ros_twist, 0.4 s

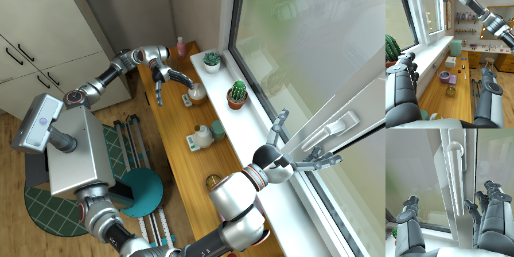R 757 -371 830, 97 25 1, 25 -96 -8, 121, tips 0 -76 145, 23 75 147, 0 63 151, -23 39 154. L 528 39 582, 21 -98 -7, -98 -20 -9, 126, tips 0 76 145, 23 -74 147, 0 -74 147, -23 -74 147. Base. Camera 463 -465 1322, 9 40 -91, 93 -35 -6

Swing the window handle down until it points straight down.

right_twist: {linear: {x: -0.204, y: -0.008, z: 0.001}, angular: {x: 0.00, y: 0.00, z: 0.00}}
right_gripper: {position: 0.126}
right_thumb: {thumb_x: 0.000, thumb_y: 0.000, thumb_z: 0.000}
right_index: {index_x: 0.000, index_y: 0.000, index_z: 0.000}
right_middle: {middle_x: 0.000, middle_y: 0.010, middle_z: -0.005}
right_ring: {ring_x: 0.000, ring_y: 0.073, ring_z: -0.018}
left_twist: {linear: {x: 0.000, y: 0.000, z: 0.000}, angular: {x: 0.00, y: 0.00, z: 0.00}}
left_gripper: {position: 0.126}
left_thumb: {thumb_x: 0.000, thumb_y: 0.000, thumb_z: 0.000}
left_index: {index_x: 0.000, index_y: 0.000, index_z: 0.000}
left_middle: {middle_x: 0.000, middle_y: 0.000, middle_z: 0.000}
left_ring: {ring_x: 0.000, ring_y: 0.000, ring_z: 0.000}
cmd_vel: {linear: {x: 0.000, y: -0.001}, angular: {z: -0.005}}
